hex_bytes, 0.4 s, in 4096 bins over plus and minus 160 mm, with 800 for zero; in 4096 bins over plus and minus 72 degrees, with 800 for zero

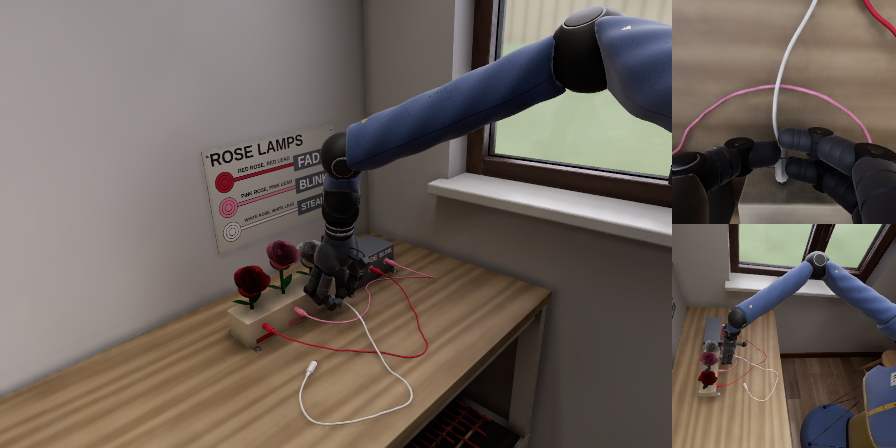R -33 546 886, -10 99 10, -75 -1 -66, 0, tips 0 -15 159, 15 4 160, -15 12 161. Base. Camera 583, -2 37 93, 100 6 0

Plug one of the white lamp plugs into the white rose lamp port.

78E809803800800800FFF80081D7F18007F37FF8007F17F5800800800
